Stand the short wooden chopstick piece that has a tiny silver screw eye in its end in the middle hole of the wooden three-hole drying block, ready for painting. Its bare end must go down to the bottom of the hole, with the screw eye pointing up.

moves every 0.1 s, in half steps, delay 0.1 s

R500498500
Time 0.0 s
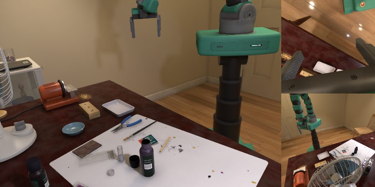C522 R507538509501600500598499481110e543428528

R501500492
R503504480500502500460
R506510455500504500460
R506518430497506501460
R510526403497506501460
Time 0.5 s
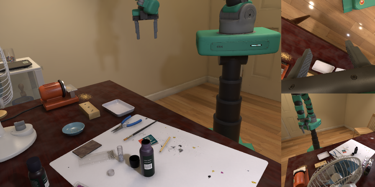C522 R508540502501600501598499480055e543429524

R513532388497508501475
R515534378497508501500
R514532375495508502500
R515534376495510502500
R515536376496510501500
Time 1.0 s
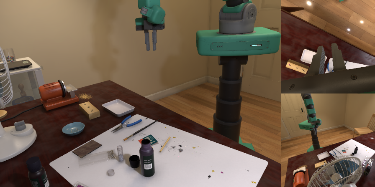C522 R511549472500600499596500472016e542435500

R515534376496508501500
R513534377495508502500
R515534378495508502500
R515534376495510502500
R515534376495510502500
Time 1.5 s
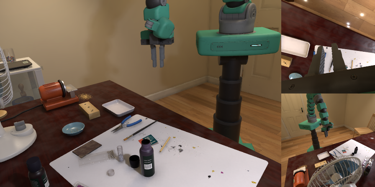C522 R515558441499600498594500465016e544445473

R515532376495508502500
R515534378495508502500
R515534378495510502500
R512532385495508502500
R512526398495506502500
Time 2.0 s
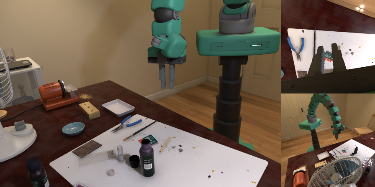C522 R519568408498600496590500457016e548459448

R511522423495506502500
R505512446
R503506474
hold
hold
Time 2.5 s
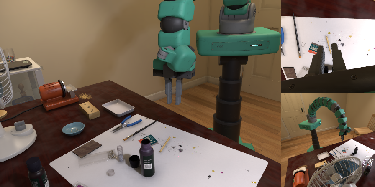C522 R521573393497600495589500454016e551469436

hold
hold
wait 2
R497494501
hold
hold
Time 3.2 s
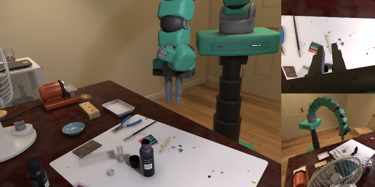C522 R521572393497600494589500454016e551469436

hold
R497506497501502498500
R493516491503502499500
R489534483505500498500
R486548480508500496500
R483556477
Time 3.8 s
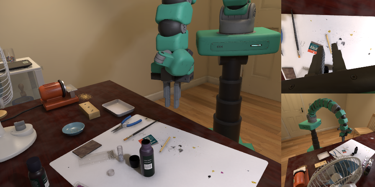C522 R520575391498600496589500453016e550474434

R488552481505500498500
R491538488
R496524494
R500512500
hold
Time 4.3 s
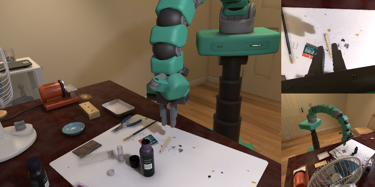C522 R517587387500600501588500453016e547490429

hold
hold
R498504499
R494516494
R488532485
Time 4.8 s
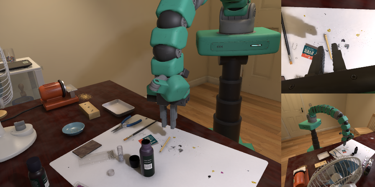C522 R517588386500600500588500453016e547491429

R486542480
R487544483
R490536488
R494524494
R497512497
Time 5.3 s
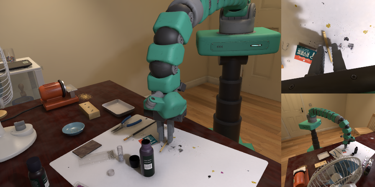C522 R514598382500600501588500453016e545505426

hold
R500498500499502502490
hold
R500496500500500500500
hold
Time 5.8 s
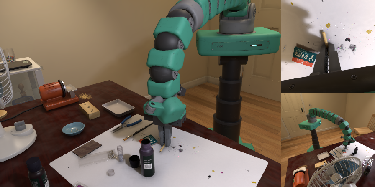C522 R513600382500600500588500453004e545507426

hold
hold
hold
hold
hold
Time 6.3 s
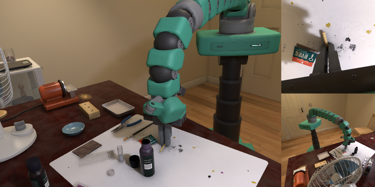C522 R513600382500600500588500453004e545508426

hold
hold
hold
R501492503498502499500
R503488503498508499500
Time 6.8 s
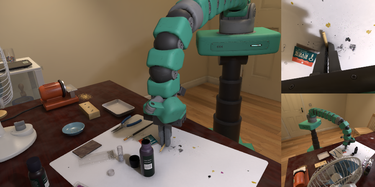C522 R513600382500600500588500453004e545508426

R506484502500520500500
R511484504500534500500
R515488505500546500500
R519492507501554498500
R518496504500558500500
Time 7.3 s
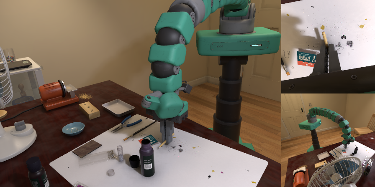C522 R515598382500600499575500434004e547502426

R518494504500558500500
R517494506500556500500
R519496507503556499500
R519496507502558501500e517490495
R517496506500558500500e513488500
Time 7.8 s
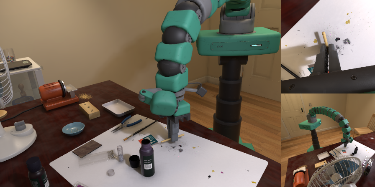C522 R520597384500600500532500405004e551499425

R517496506500558500500e513490500
R518498504500556500500e515494499
R519500505500556500500e518496496
R519498507500558500500
R519496507501558498500
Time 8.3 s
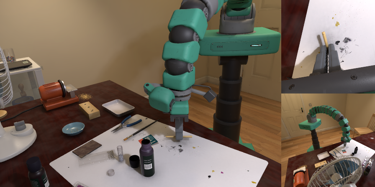C522 R524597385500600500480500402004e555497425

R517496506501556498500
R515498505500552500500
R516500504502546501500
R509504503502532501500
R506508502500520500500
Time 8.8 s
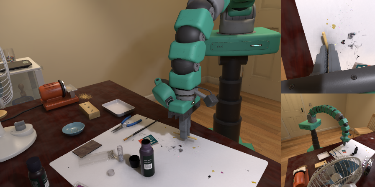C522 R529598386500600500436500423004e560496425

R501510503
R502506501500502500512
hold
hold
R501498503
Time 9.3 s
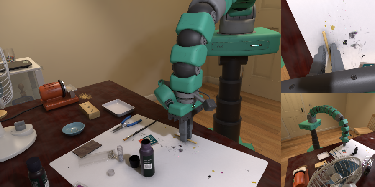C522 R529600386500600500429500429016e561498424

hold
hold
hold
hold
hold
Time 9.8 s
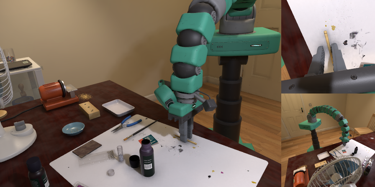C522 R529600386500600500429500429016e561498424

hold
hold
R499496502497500497500
R499494502492500493500
R499490502486500486500
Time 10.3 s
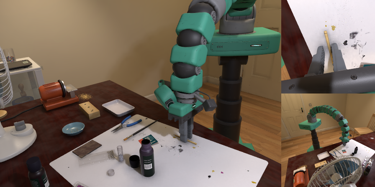C522 R529600386501600500430500429016e560498425

R500486500480500480500
R496486501475500476500
R496488501473502475500
R497492501473502475500
R499494502473500475500
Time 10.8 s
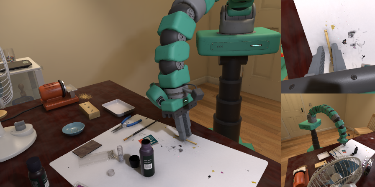C522 R529598386516598485429500429016e549496433

R499494502474500473500
R497494503474500473500
R497494501475500476500
R497496501475500476500
R499498504480500480500
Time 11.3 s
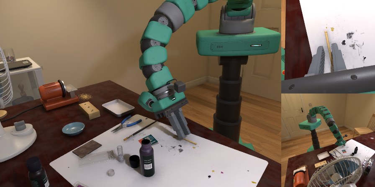C522 R529597386538584462429500430016e539503443

R497500503486502486500
R500502500492500493500
R499508502
R502508501498500499500
R501504503
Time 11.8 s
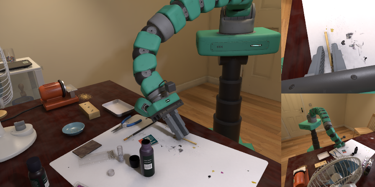C522 R528598386547575453429500430016e534510447

hold
hold
R499498502
R499496502500500500490
hold
hold
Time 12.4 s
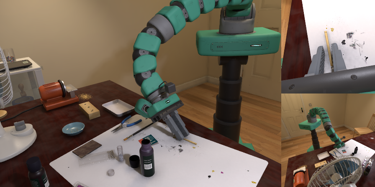C522 R528599387547574452429500430008e534511447

R502496501
hold
hold
hold
hold
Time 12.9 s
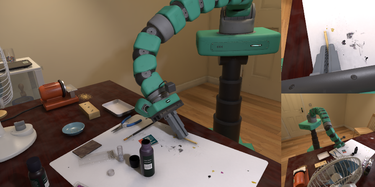C522 R529598387547574452429500430004e534511447

hold
hold
hold
hold
hold
hold
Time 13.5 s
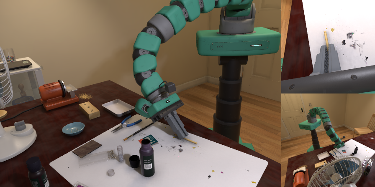C522 R529598387547574452429500430004e534511447

R499490504502500501500
R498482510501498503500
R497468526504494506500
R492458546509490510500
R485444569513484516500
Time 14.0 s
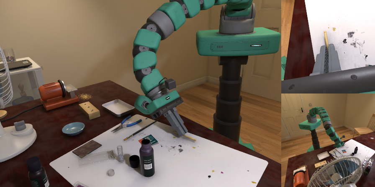C522 R528596389547576454430500429004e534506448

R480442589517480519500
R476442600520476522500
R469444604521474525500
R460450603520472526500
R452454602520472526500
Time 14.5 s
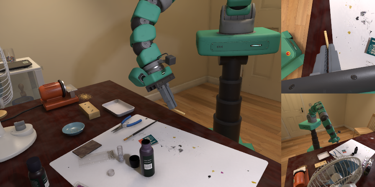C522 R523582411537589473444498417004e533484459

R444460601519472528500
R440464595517472530500
R429470589516472531500
R426476586516470533500
R416480578512470536500
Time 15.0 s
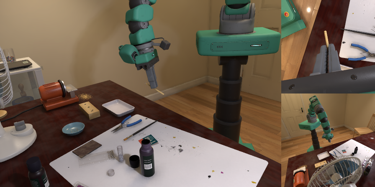C522 R508573435516598493466499406004e531467470

R413482568510470538500
R409486558507470539500
R405488551506468541500
R405490540504466542500
R406490525499466542500
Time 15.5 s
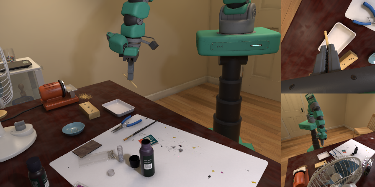C522 R485570452483599500494499400004e529461478

R422496514497472537500
R441502504495476532500
R448502498494478528500
R456502497494482523500
R470504495493486519500
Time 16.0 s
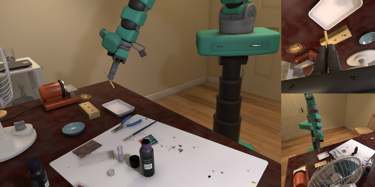C522 R465569455454588491519500402004e527463480

R481508495495490515500
R481506493495490513500
R482506491493490512500
R481506495493490512500
R481508493495490513500
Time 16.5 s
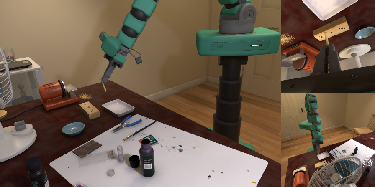C522 R459572453444581482529500404004e530469475

R484508492495490513500
R488512491493490512500
R486512493493490512500
R489512490491490512500
R494514487491490512500e508542520
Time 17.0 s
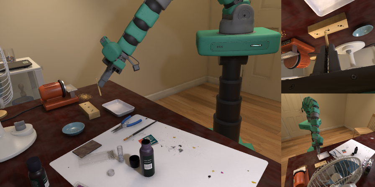C522 R455575451437574475538500407004e535481477

R491514488491490512500e495532515
R484512490493490514500e488530515
R486508497496492511500
R495502496497496508500
hold
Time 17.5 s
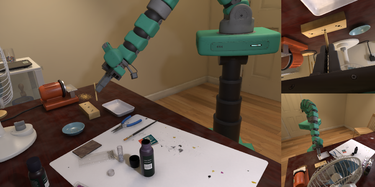C522 R452579449433566466545500411004e534489481

R500498500
hold
hold
hold
hold
hold
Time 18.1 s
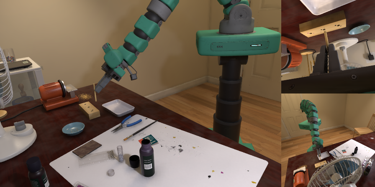C522 R452579449432564465546499411004e534490482

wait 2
R491502497
R479506494
R467512492
R463514491
R472516494
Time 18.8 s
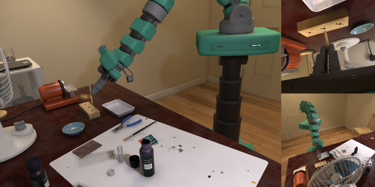C522 R448581447432564465546500411004e529492483

R486506497
R496500501
hold
hold
hold
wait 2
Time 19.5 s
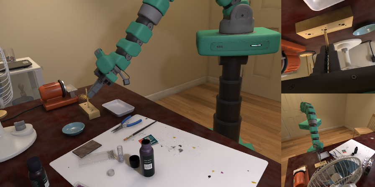C522 R444584446432565465546499411004e523494484

R501496498
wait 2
R502498501
hold
R500498500
R500500500
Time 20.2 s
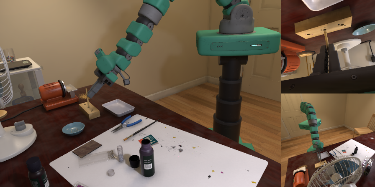C522 R444584446432565465546499411004e524493484

R500502500
R500502500
R499504502
R499504502
R499504502
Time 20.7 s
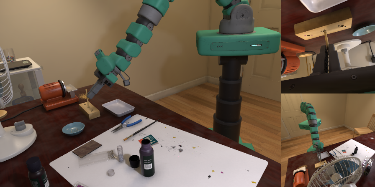C522 R444585446432565465546499411004e523494484

hold
hold
hold
R502502501
R502506501
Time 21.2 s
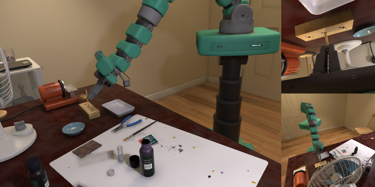C522 R444585446432565465546499411004e522495484

R500510500
R500512500
R499512502
R499510502
hold
